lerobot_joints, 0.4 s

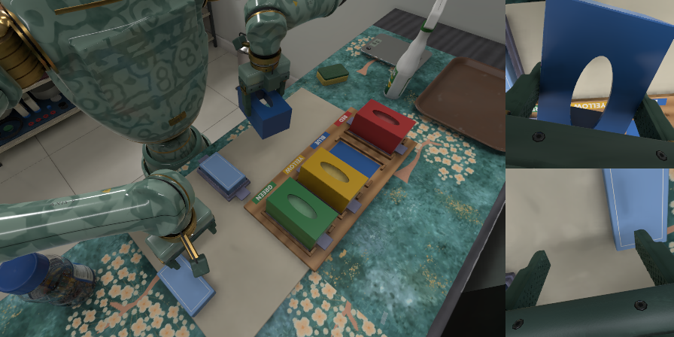R joints 95 43 -95 103 -126 99 28, 496 -198 89, 0 0 -100, 4 -100 0, 89. L joints 93 45 -81 134 129 -119 112, 361 154 159, -1 0 -100, 29 96 0, 82. Torso joints 265. Base. Camera 701 -209 609, -41 38 -83, 71 71 -2
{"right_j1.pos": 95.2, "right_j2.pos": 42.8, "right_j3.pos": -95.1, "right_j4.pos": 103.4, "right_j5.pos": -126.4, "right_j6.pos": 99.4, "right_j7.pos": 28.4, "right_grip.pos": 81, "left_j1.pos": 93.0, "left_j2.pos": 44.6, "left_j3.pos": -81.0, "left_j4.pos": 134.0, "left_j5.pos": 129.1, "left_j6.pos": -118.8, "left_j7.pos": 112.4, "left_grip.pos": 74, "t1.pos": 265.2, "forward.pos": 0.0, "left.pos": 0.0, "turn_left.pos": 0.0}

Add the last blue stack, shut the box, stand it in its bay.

{"right_j1.pos": 93.2, "right_j2.pos": 45.4, "right_j3.pos": -96.0, "right_j4.pos": 92.6, "right_j5.pos": -124.7, "right_j6.pos": 94.8, "right_j7.pos": 17.2, "right_grip.pos": 81, "left_j1.pos": 93.0, "left_j2.pos": 44.6, "left_j3.pos": -81.0, "left_j4.pos": 134.0, "left_j5.pos": 129.1, "left_j6.pos": -118.8, "left_j7.pos": 112.4, "left_grip.pos": 65, "t1.pos": 265.2, "forward.pos": 0.0, "left.pos": 0.1, "turn_left.pos": 0.0}
